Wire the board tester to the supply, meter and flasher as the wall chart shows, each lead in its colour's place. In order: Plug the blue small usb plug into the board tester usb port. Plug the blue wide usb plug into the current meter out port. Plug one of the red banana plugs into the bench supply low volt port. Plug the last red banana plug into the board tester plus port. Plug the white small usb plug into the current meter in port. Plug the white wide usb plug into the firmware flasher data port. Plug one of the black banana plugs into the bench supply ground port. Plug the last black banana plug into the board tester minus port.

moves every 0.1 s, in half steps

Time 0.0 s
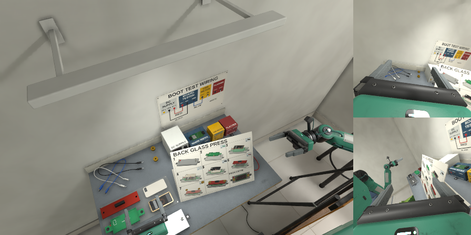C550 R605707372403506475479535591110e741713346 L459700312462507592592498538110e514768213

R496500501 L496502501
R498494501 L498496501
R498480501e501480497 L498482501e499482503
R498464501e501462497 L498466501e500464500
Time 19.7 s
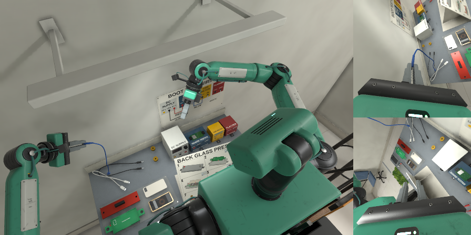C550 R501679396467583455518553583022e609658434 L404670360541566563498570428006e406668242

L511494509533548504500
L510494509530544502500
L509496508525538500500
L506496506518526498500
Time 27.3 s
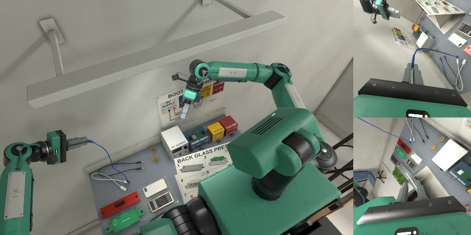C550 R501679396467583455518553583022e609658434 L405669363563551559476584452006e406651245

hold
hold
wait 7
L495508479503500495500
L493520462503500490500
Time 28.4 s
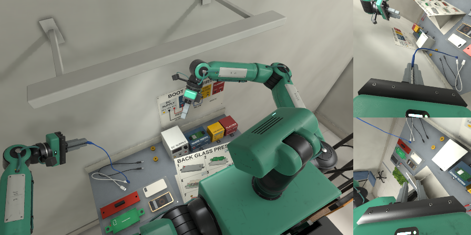C550 R501679396467583455517553583022e609658434 L404671360564549559478585453006e406654244

L516532465508500485500
L547536482508500480500
L574534507509500476500
L589526527509500476500e511564501
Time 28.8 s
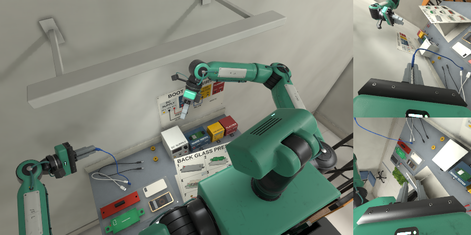C550 R501679396467583455518553583022e609658434 L414678359570535562492590458006e407684242

L597518537508500480500e505530503
L595512537506498485500e500512506
L591508539
L589504539
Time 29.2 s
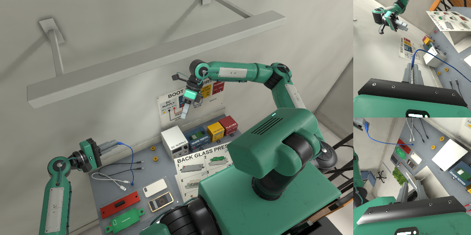C550 R501678396467583455518553583022e609658434 L433681368572528563500592460006e408687242

L589502537499500504500e486486532
L591500537499500509500e486510547
L591498539498500511500
L589498539496500512500
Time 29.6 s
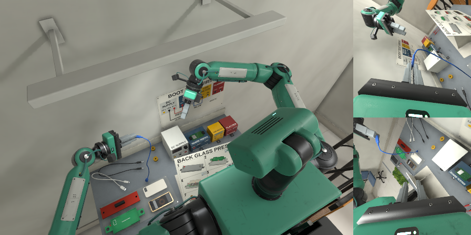C550 R501679396467583455517553583022e609658434 L452682376571533562494591459006e405688250

L589496539494500515500
L590496541494500515500
L590496541494500515500
L590496541494500515500
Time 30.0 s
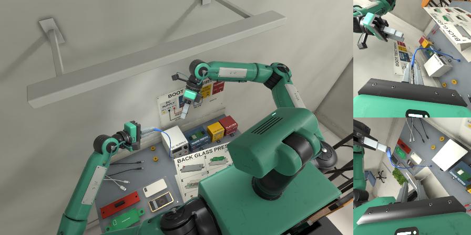C550 R501679396467583455518553583022e609658434 L471682384567543560485588455006e403695269

L590496541494500515500
L589498539496500514500
L581498534497500510500
L569498529498500507500
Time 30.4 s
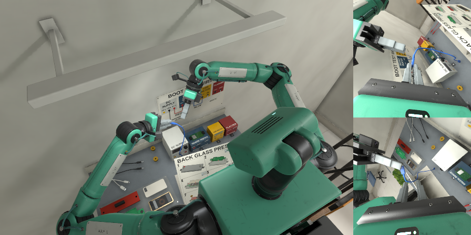C550 R501679396467583455518553583022e609658434 L488682392564550559477585452006e404698292

L549500519
L529500509
L513498502
L509498501
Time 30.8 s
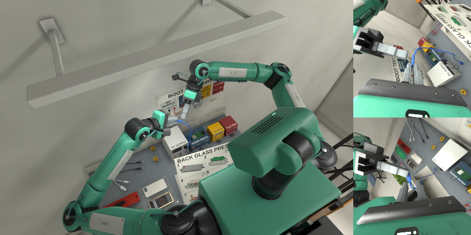C550 R501678396467583455517553583022e609658434 L493682395563551559476585452006e406699301

hold
L504500501
hold
hold
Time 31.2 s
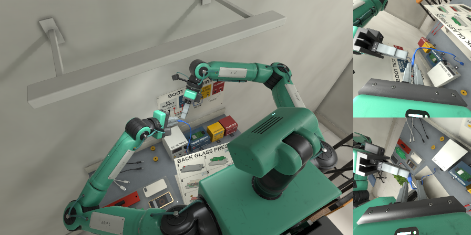C550 R501679396467583455518553583022e609658434 L494682395563551559476585452006e406699302

hold
hold
hold
L502498499
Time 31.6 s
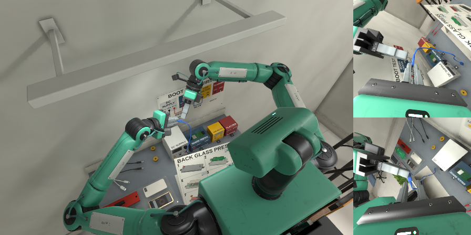C550 R501679396467583455517553583022e609658434 L494682395563551559476585452006e406699302

hold
hold
hold
hold
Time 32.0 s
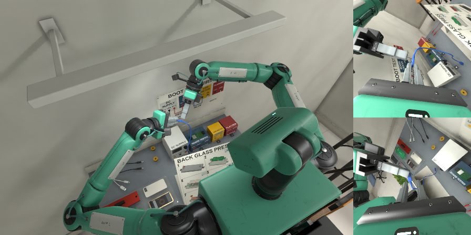C550 R501679396467583455518553583022e609658434 L494682395563551559476585452006e406699302

hold
hold
hold
hold
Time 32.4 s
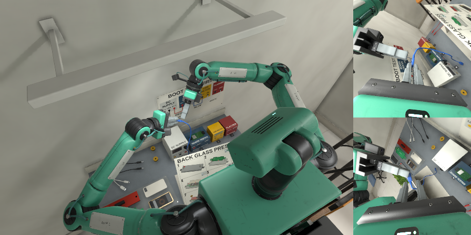C550 R501679396467583455517553583022e609658434 L494682395563551559476585452006e406699302

hold
R501498497
R501502489
R500506481503500501500
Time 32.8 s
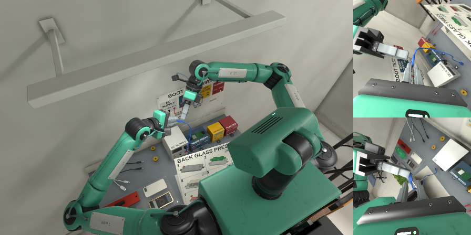C550 R501679395467583455517552583022e608658434 L494682395563551559476585452006e406699302

R497512480
R495516485
R494518489
R496514493
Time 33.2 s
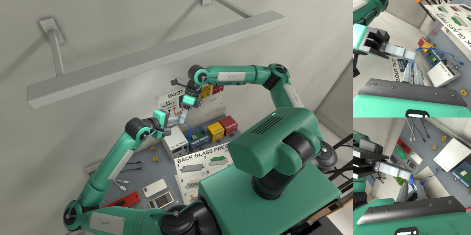C550 R499683392466583456517552584022e607659434 L494682395563551559476585452006e406699302

R498506494
R501502496
hold
hold
R504498499500498500478
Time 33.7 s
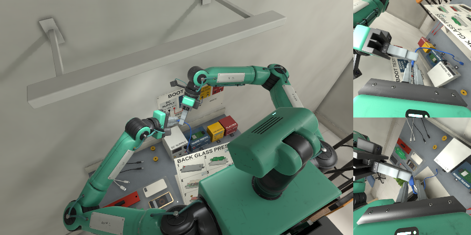C550 R499683391466583456517552584022e607659434 L494682395563551559476585452006e406699302

hold
R501498497500500500500
hold
hold
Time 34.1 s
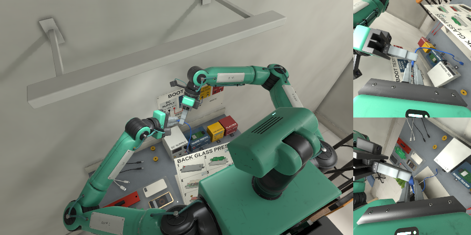C550 R499683391467583455517552584011e606659434 L494682395563551559476585452006e406699302

hold
hold
hold
L502498499500500500526
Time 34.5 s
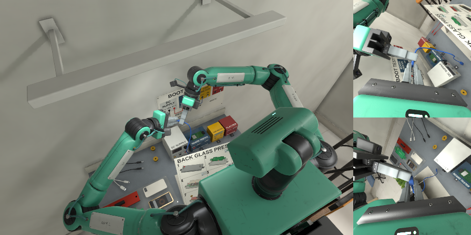C550 R499683391467583455517552584011e606659434 L494682395563551559476585452006e406699302

hold
hold
R504500499
hold
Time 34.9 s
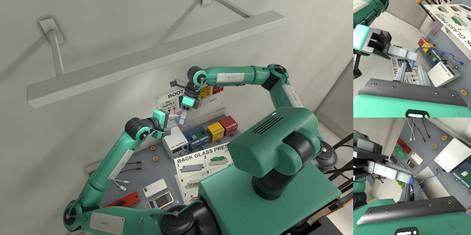C550 R499683391467583455517552584011e606659434 L494682395563551559476585452032e406699302

hold
hold
hold
R504500501 L501498497
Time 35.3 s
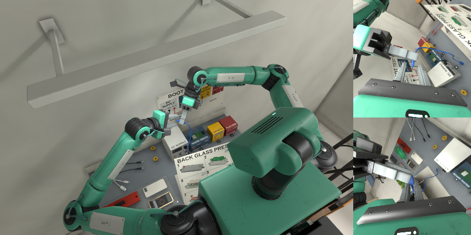C550 R499684391467583455517552584011e606660434 L494682395563551559476585452032e406699302

R519508506 L491488486
R536520513502502499500 L479478475501498502500
R551540521504508499500 L473472471497488503500
R558558529508512497500 L476474474491476505500
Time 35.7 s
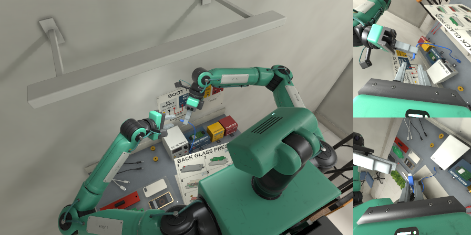C550 R505688394466584457519551584011e614662434 L489679391561552560477584451032e404696297

R563572538509516495500 L499484484483464506500
R567580543512520492500 L525494492477452506500
R565584543513526489500 L535500497475446506500
R562584538515530489500 L530500496474442505500
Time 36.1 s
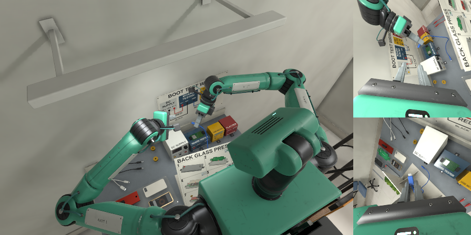C550 R518705403465589469534543584011e629667433 L492677389537564567492575434032e404687307

R553584526516532486500 L525502494473440501500
R546586518518534483500 L523502492472440497500
R540586512517536482500 L520502491472442493500e541444596
R536588507515536482500 L518502490473442490497e535424573
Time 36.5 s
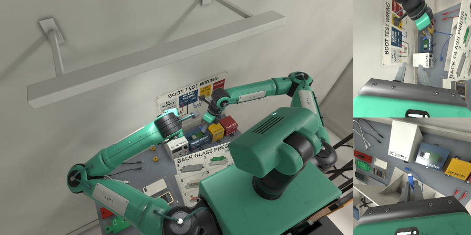C550 R528724408470595488559528576011e636670431 L496678388510577563524560424032e412676329

R534590501514534480500e488518502 L520504489475440489500e526402550
R533592497513534481500e480522503 L521504487477440487500e526386533
R533596493511532482500e476530504 L523506486477442482500e524390519
R535604490509530482500 L523510488478442480500e526408514
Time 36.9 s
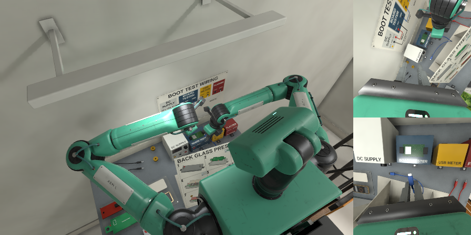C550 R535744408482598502579513561011e633675431 L500679386493587549561543433029e417654337

R532602493508526485500 L522510490482440477500e525442517
R530602494506520485500 L524514490483440476500e524468521
R527592497502516489500 L524520490487442475497e517490520
R518574504502512493500 L524524490489442474500e513506519
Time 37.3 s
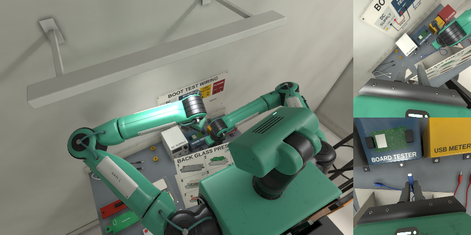C550 R541765407493599508588502547011e630685431 L505683384490594533590523462029e423644342

R505548513 L522532490493444473500e507522515
R494524519502502499500 L523540492495446472500
R489508518 L517560494498454475500
R492502513 L509578497499464484500
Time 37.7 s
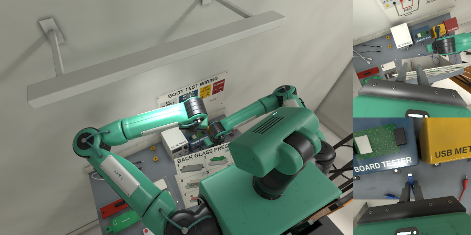C550 R541772411495599509589501545011e628689430 L509692383496596526600504499026e423651344

R494500508 L505592496501480491500
R497498505 L503592497
R499498503 L501576497
L499554498500500500500
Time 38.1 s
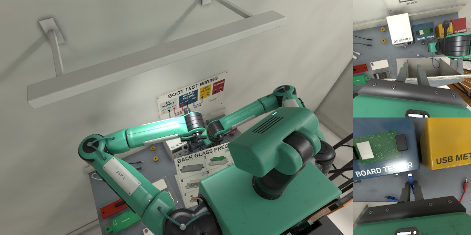C550 R540773412495599509589501545011e628689430 L510710383497596526600500508026e422663345

L499528498
hold
L501498497
hold
hold
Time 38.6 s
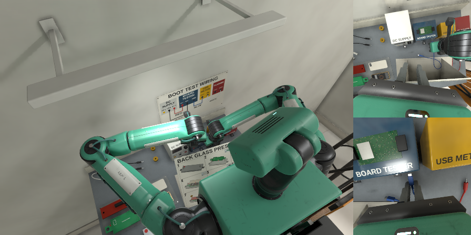C550 R540773413495599509589501545011e628689430 L510714383497597526600500508026e422665345

hold
hold
R499500498
R497500499 L499498498
R497498499
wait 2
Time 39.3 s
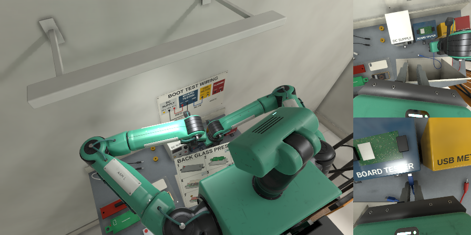C550 R539773413495599509589501545011e628689430 L510714383497597526600500508026e422665345

hold
R497498499
R495498497501500497500
R494498500
R493498504
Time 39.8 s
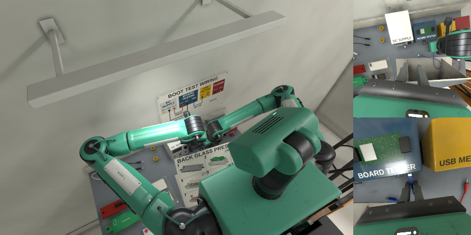C550 R538773413496599509589499545011e626689431 L510714383497597526600500508026e422665345

R494498506
R496498508
R496498508
R494498508
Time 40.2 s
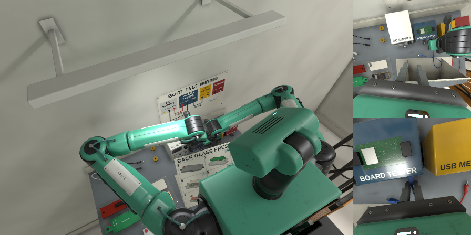C550 R538773414496600509589499545011e626689431 L510714383497596526600500508026e422665345

R492498513
R491498518
R489500523
R498500501500500500500
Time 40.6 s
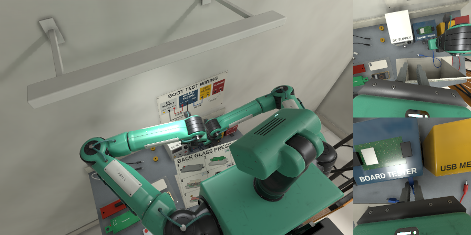C550 R538773414497600507589499545011e625689431 L510714382497596526600501508026e422665345

hold
hold
hold
hold
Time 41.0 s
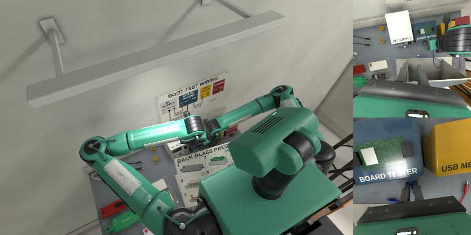C550 R537773414497600507589499545011e625689431 L510714383497597526600500508026e422665345

R500496500
hold
R501498497
hold
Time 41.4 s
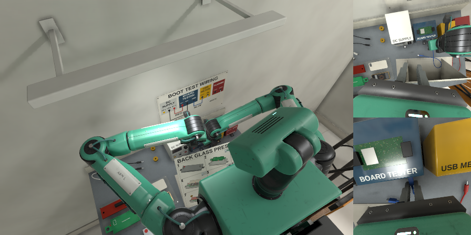C550 R538773414497600508589499545011e625689431 L510714383497597526600500508026e422665345

hold
hold
hold
R501498497
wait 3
R500498500
hold
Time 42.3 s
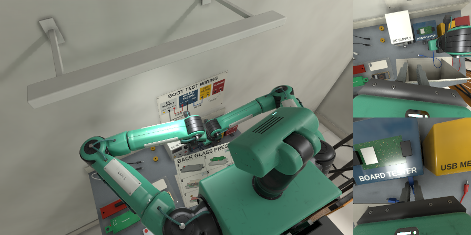C550 R538773414497600508589499545011e626689431 L510714383497597526600500508026e422665345

R499498503
R497498503
R497498505
hold
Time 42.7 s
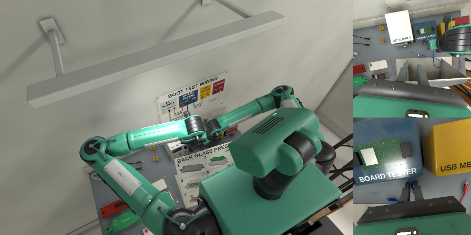C550 R538773414497600507589499545011e625689431 L510714383497596526600500508026e422665345

hold
R497500503
hold
R495498504
hold
R496498501
R497498503
R497496503
hold
R499498504
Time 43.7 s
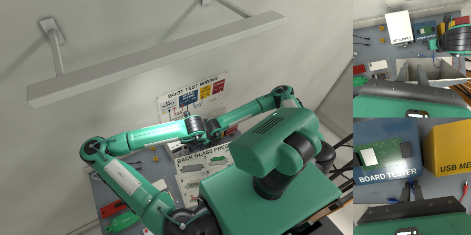C550 R538773414497600507589499545011e625689431 L510714383497597526600500508026e422665345

R499500504
R497500503
R497498503
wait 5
R496502501
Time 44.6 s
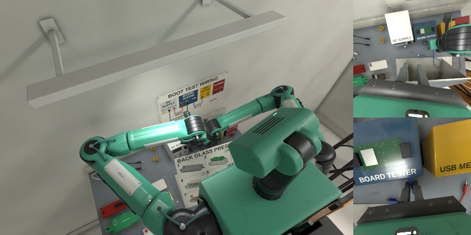C550 R538773414497600507589499545011e625689431 L510714383497597526600500508026e422665345

R494502502
R494500502
R492500501
hold
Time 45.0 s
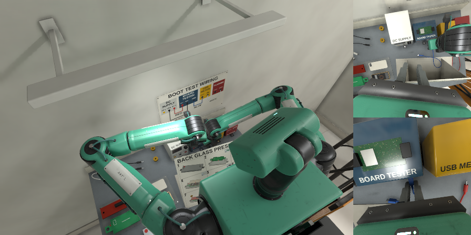C550 R538773414498600508590499545011e625689431 L510714383497597526600501508026e422665345

R491500499
R491496499
hold
R491494499
R492492501
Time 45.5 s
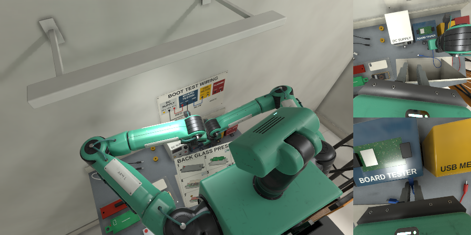C550 R538773414498600507590499544011e625689431 L510714383497597526600501508026e422665345

hold
R494490500
R494490502
R494490502
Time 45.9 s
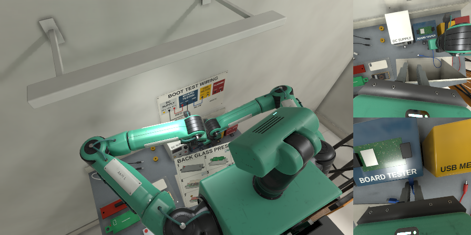C550 R538773414498600506589499545011e625689431 L510714383497597526600500508026e422665345

R497490503
R497490505
hold
R500494506
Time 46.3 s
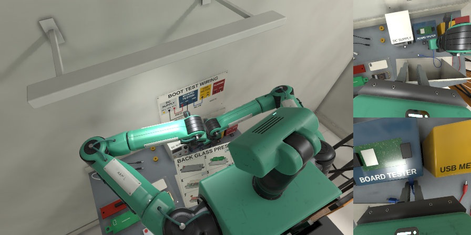C550 R538773414498600506589499545011e625689431 L510714383497597526600500508026e422665345

R500496506
R500498506
hold
R500502506
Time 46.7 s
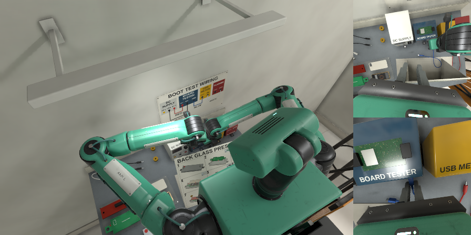C550 R538773415497600507589500546011e626689431 L510714383497596526600500508026e422665345

R500504506
R499502504
R499498503
R497498503
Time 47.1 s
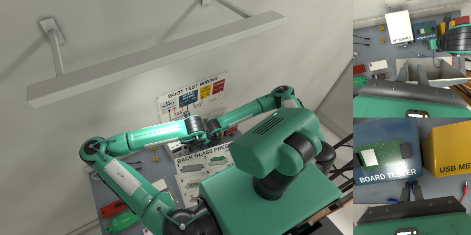C550 R538773415497600507589499545011e626689431 L510714383497596526600500508026e422665345

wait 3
R499498503
hold
R497498503
R497500503
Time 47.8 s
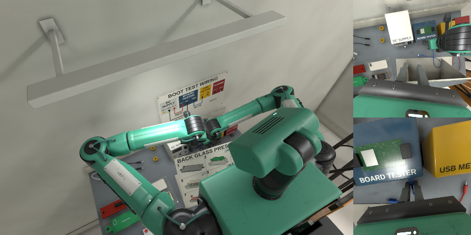C550 R538773415497600507589499545011e626689431 L510714383497597526600500508026e422665345

R494502502
R494504502
R492506501
R491506499
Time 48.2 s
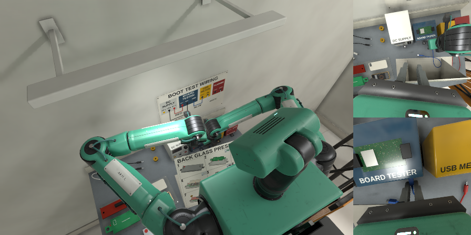C550 R537773415497600508590499544011e625690431 L510714383497596526600501508026e422665345

R491504499
R494498500
R496496501
hold
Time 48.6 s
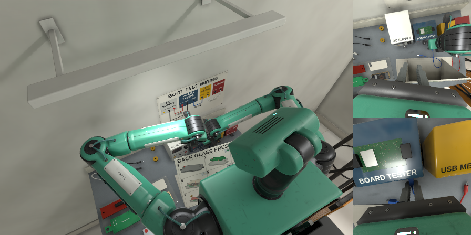C550 R537773415498600507589499545011e625690431 L510714383497597526600500508026e422665345

R496496501
R497496503
R496496501
R494494500
R491494499
R489492499
